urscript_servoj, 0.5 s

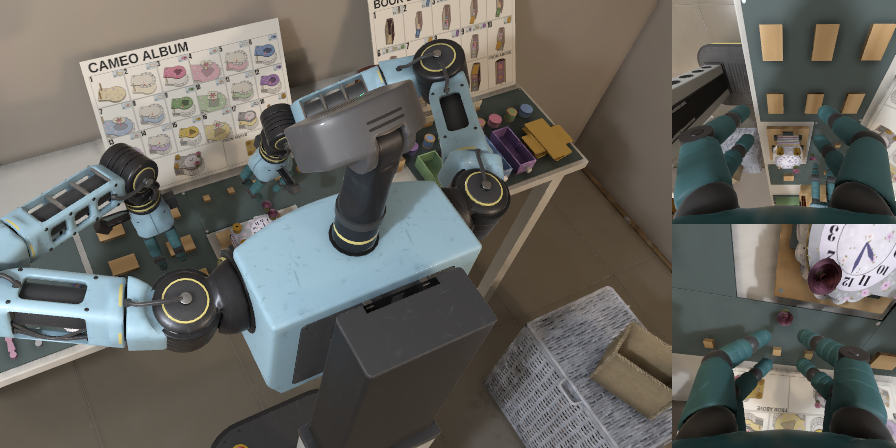R joints 98 26 -117 106 -101 62 163, 460 -61 61, 20 3 -98, -18 98 0, 27, tips 18 -21 131, 19 22 131, -19 22 131, -19 -21 131. L joints 104 70 -109 135 -86 74 62, 349 188 140, 0 -17 -98, 100 -1 0, 70, tips 19 43 131, 19 -43 131, -19 -43 131, -19 43 131. Torso joints 692. Base. Camera -371 351 1204, 48 -36 -80, -46 -88 12
servoj([1.7178, 0.4591, -2.0376, 1.8499, -1.7673, 1.0811, 2.8447]) # right
rq_move(194) # right
set_thumb([0.018, -0.021, 0.131]) # right
set_index([0.019, 0.022, 0.131]) # right
set_middle([-0.019, 0.022, 0.131]) # right
set_ring([-0.019, -0.021, 0.131]) # right
servoj([1.8198, 1.2181, -1.9018, 2.3481, -1.4995, 1.2847, 1.0897]) # left
rq_move(96) # left
set_thumb([0.019, 0.043, 0.131]) # left
set_index([0.019, -0.043, 0.131]) # left
set_middle([-0.019, -0.043, 0.131]) # left
set_ring([-0.019, 0.043, 0.131]) # left
set_torso([0.692])
set_base([0.000, 0.000, 0.0000])

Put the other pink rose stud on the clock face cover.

servoj([1.6970, 0.4495, -2.0491, 1.8398, -1.7952, 1.0640, 2.8575]) # right
set_index([0.019, 0.021, 0.131]) # right
set_middle([-0.019, 0.021, 0.131]) # right
set_index([0.019, -0.043, 0.132]) # left
